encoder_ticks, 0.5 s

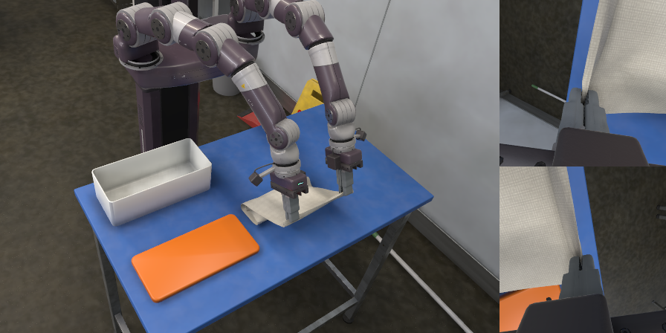R joints -14 66 7 52 -13 30 -66, 690 -57 129, 43 -1 -90, 90 1 43, 2. L joints -6 62 8 60 -6 24 -79, 688 132 132, 43 0 -90, -90 -1 -43, 6. Torso joints 823. Base. Camera 1210 -647 1016, -56 46 -69, 55 83 11
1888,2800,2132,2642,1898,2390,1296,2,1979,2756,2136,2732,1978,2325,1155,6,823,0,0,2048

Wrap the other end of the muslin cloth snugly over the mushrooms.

1889,2990,2114,2491,1836,2318,1355,3,1979,2924,2137,2602,1914,2231,1218,5,823,0,0,2048
